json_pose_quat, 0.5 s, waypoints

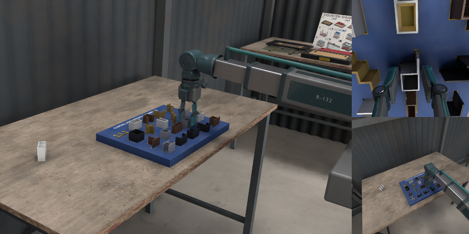R 704 5 901, 0 -1 -100, -100 1 0, 33. Base. Camera -8 1275 1465, 48 -80 -36, -84 -53 6
{"arm": {"position": [0.704, 0.005, 0.901], "rotation": [0.005, 0.702, -0.712, 0.002], "gripper": 0.033}, "base": [0.000, 0.000, 0.000]}

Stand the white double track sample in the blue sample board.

{"arm": {"position": [0.728, 0.052, 0.971], "rotation": [0.005, 0.721, -0.693, 0.006]}}
